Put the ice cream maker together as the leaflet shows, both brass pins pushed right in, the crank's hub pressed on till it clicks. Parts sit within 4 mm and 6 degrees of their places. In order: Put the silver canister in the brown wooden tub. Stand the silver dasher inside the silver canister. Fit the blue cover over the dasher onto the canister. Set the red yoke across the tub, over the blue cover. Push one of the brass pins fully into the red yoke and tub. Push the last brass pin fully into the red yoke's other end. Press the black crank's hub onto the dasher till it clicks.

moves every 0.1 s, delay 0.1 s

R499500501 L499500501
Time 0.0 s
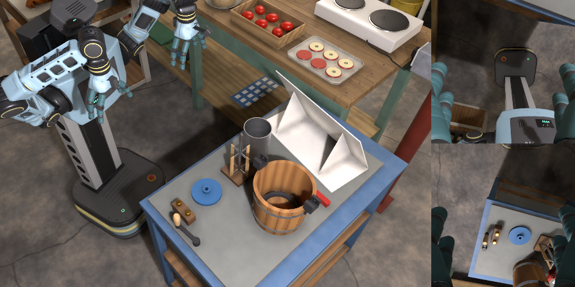C550 R418704453500600500552500585112t519434631i519566631m481566631r481434631e351684439 L475700508500600500448500415111t519566631i519434631m481434631r481566631e444682568

R499498501 L499498501
R499494501e501495500 L499494501e501495499
R499488501e501488500 L499488501e501489499
R499481501e501481500 L499481501e501481500
R499475501e501476500 L499475501e500476499
R499468501e502472502 L499469501e499473496
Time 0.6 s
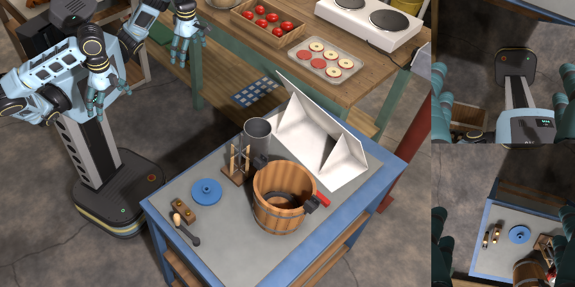C550 R418700453500600500552500585112t519434631i519566631m481566631r481434631e351679439 L475696508500600500448500415111t519566631i519434631m481434631r481566631e444677568

R499466501e503470503 L499466501e497472494
R499468501e502471502 L499468501e499472496
R499469501e502471501 L499469501e497471496
R499470501e502472501 L499470501e498472497
R499472501e501472500 L499472501e500473499
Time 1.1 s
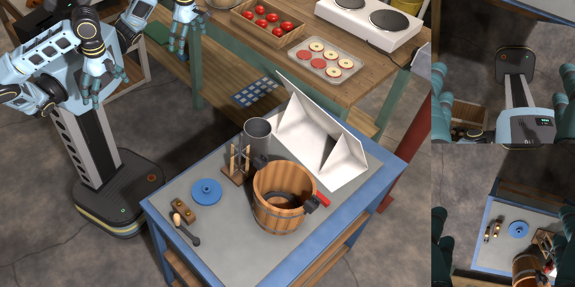C550 R418688453500600500552500585112t519434631i519566631m481566631r481434631e352669440 L475684508500600500448500415111t519566631i519434631m481434631r481566631e443668567

R499472501e501473500 L499472501e501473499
R499472501e501472500 L499472502e501473499
R500473502e501473500 L499473502e502473500
R499473502e501473500 L499473501e501473499
R499472501e501473500 L499473501e501474499
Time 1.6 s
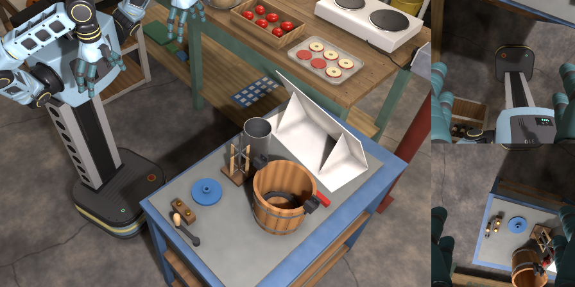C550 R418677453500600500552500585112t519434631i519566631m481566631r481434631e352658440 L475672508500600500448500415111t519566631i519434631m481434631r481566631e443656567

R499472501e501473500 L499472501e501473498
R499471501e501472500 L499472501e500473498
R499473501e501473499 L499473501e502474500
R499473501e501473500 L499472501e501473499
R499472501e501473500 L499472501e501473499
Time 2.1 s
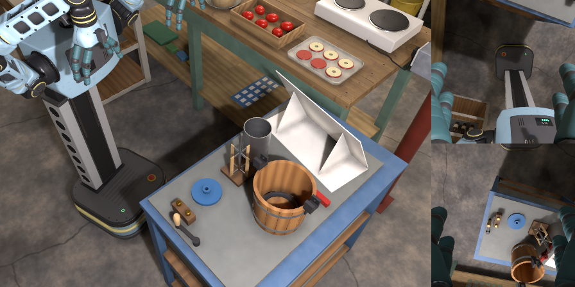C550 R418666453500600500552500585112t519434631i519566631m481566631r481434631e352647440 L475661508500600500448500415111t519566631i519434631m481434631r481566631e443645567

R499472501e501472500 L499472501e501473499
R499475501e500473498 L499475501e504474502
R499481501e500477497 L499481502e504476504
R499488501e500484498 L499488502e503484504
Re501492499
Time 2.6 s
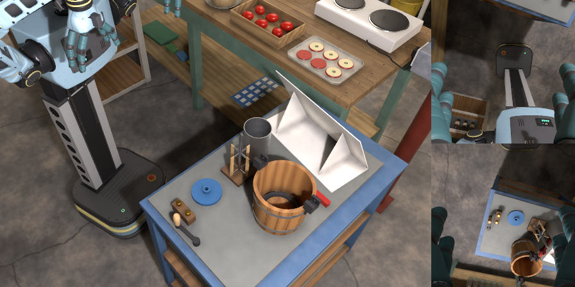C550 R418655453500600500552500585112t519434631i519566631m481566631r481434631e351634439 L475650508500600500448500415111t519566631i519434631m481434631r481566631e444632568

hold
hold
L499499501
R499499502
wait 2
B505501496
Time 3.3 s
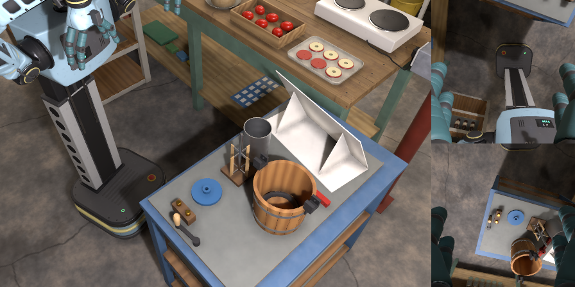C550 R418654453500600500552500585112t519434631i519566631m481566631r481434631e351634439 L475649508500600500448500415111t519566631i519434631m481434631r481566631e444632568

R499499501 B514502490
B524502482
B533503476
B540504470
B546504466
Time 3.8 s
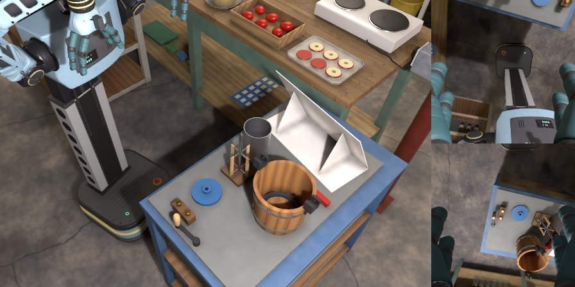C550 R422654445500600500557500582112t519434631i519566631m481566631r481434631e355634435 L483649497500600500443500418111t519566631i519434631m481434631r481566631e454632560

B549504463
B551504461
B551504461
B550504463
B546504466
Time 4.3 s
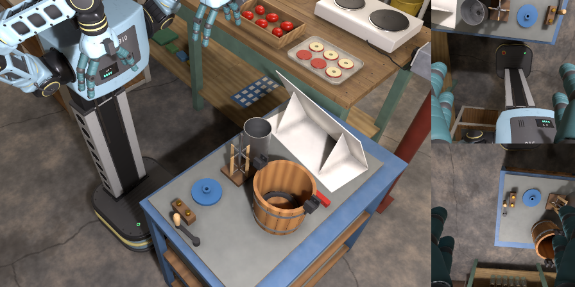C550 R434654422500600500570500572112t519434631i519566631m481566631r481434631e365634422 L501649463500600500431500428111t519566631i519434631m481434631r481566631e484632528

B540503471
B532503476
B523502482
B513502489
hold
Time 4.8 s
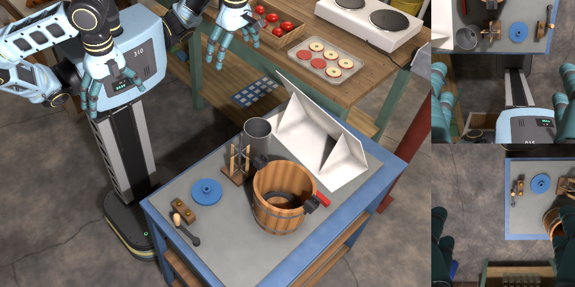C550 R438654408500600500575500566112t519434631i519566631m481566631r481434631e369634415 L509650444500600500425500434111t519566631i519434631m481434631r481566631e497631512

hold
hold
hold
hold
hold
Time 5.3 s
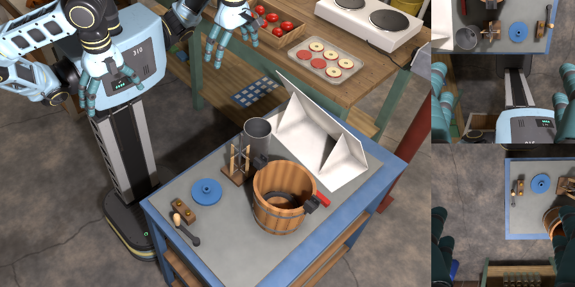C550 R437654410500600500575500566112t519434631i519566631m481566631r481434631e369634415 L508649446500600500425500434111t519566631i519434631m481434631r481566631e497632511

hold
hold
hold
hold
hold
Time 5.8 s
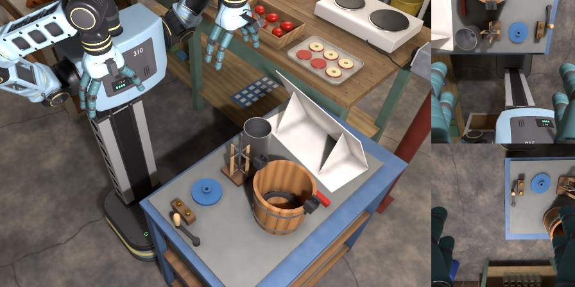C550 R437654409500600500575500566112t519434631i519566631m481566631r481434631e369634415 L508649445500600500425500434111t519566631i519434631m481434631r481566631e497632511

hold
L506502505499498499500
L514504511499497499500
L523507518498494498500
L532510522497492497500
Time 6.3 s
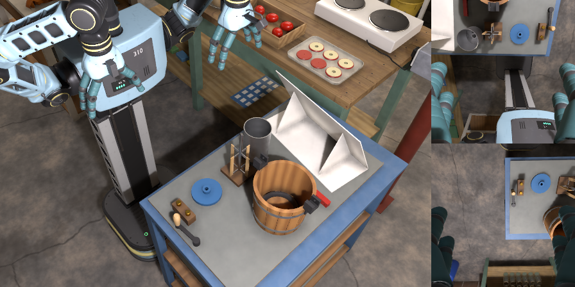C550 R437654409500600500575500566112t519434631i519566631m481566631r481434631e370634415 L512651447501600499427500432111t519566631i519434631m481434631r481566631e499632515

L541515527496488496500
L548519530495486495500
L552522533495483494500e527513540
L553523535495482493500e529519539
L553524535495481492500e528522537
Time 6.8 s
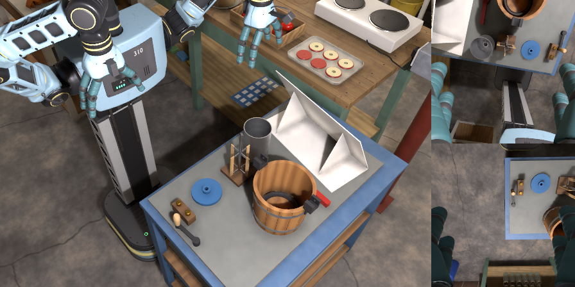C550 R438654409500600500575500566112t519434631i519566631m481566631r481434631e370634415 L529657457508600494440500420111t519566631i519434631m481434631r481566631e506634527

L553525534495480491500e527525535
L553526534496480491500e523525532
L553526534496479490500e522528529
L553527534497479490500
L552527533497479490500e517528522
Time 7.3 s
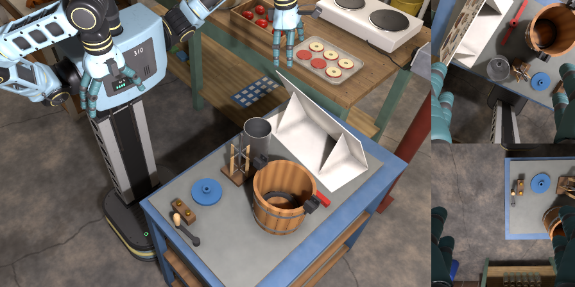C550 R438654409500600500575500566112t519434631i519566631m481566631r481434631e370634415 L554669472523597492468500405111t519566631i519434631m481434631r481566631e519646544

L552527533498480490500e515527519
L552527533499481490500
L551527532500482491500
L548526530500483492500e510522510
L543523527500486493500
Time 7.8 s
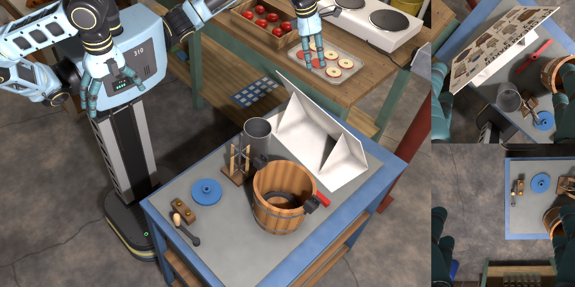C550 R438654409500600500575500566112t519434631i519566631m481566631r481434631e370634415 L576680486536593498494500400111t519566631i519434631m481434631r481566631e524656551

L536521523500489494500
L526518517500492495500
L518514512501494496500
L509509507
hold
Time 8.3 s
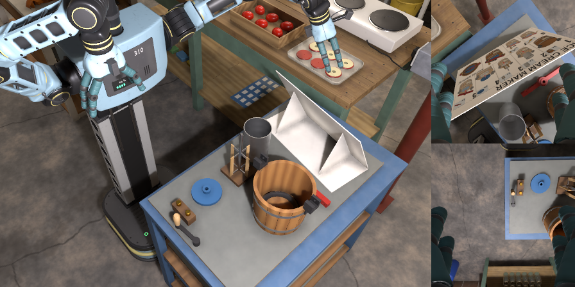C550 R438654410500600500575500566112t519434631i519566631m481566631r481434631e370634415 L587688493541591503506500400111t519566631i519434631m481434631r481566631e526661553

L500501501500499499500
hold
hold
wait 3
L496498500
hold
